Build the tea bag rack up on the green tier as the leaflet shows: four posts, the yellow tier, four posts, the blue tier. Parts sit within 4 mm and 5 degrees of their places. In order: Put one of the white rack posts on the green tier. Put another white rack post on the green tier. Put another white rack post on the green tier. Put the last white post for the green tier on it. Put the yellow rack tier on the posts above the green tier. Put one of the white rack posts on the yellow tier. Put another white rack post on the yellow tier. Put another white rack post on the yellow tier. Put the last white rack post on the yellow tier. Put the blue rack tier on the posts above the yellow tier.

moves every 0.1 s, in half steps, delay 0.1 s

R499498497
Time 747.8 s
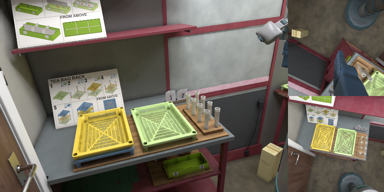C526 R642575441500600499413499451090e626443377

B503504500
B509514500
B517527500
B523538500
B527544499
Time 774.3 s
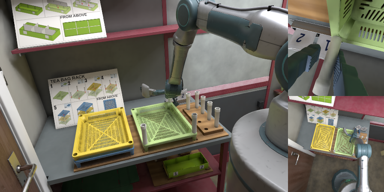C526 R524634518497558581400502495033e543511424

R498466454
R504454434499500502500
R516452422497502501500
R536460415496506500500
R555474417492508499496
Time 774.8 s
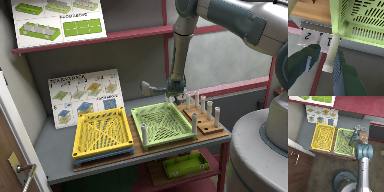C526 R527624502497559581400501496033e542495419

R573490427491510501500
R582502439491510501500
R578514455494508499500
R561514474496506500500
R534510486
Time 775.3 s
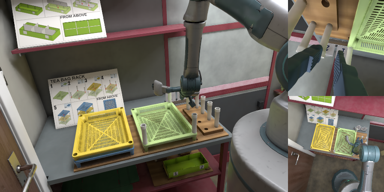C526 R546624486503564577400500503029e551489419

hold
hold
hold
hold
R498496499
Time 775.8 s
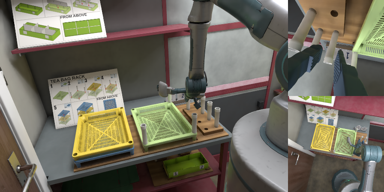C526 R548625485503565576400500504029e552489419

R497494501
hold
R499496497
hold
R499496497
R499500502
R501520524
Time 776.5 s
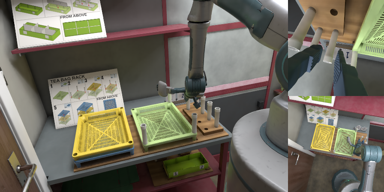C526 R548625486503565576400500504029e551489419

R503542549
R504552562
R505550561
R506534542
R507518520
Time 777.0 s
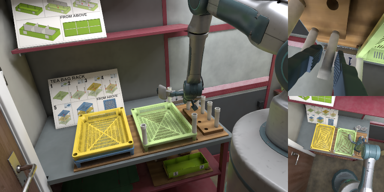C526 R548637500504565576400500505029e554504426

R506504507
hold
hold
R499498497500500500470
hold
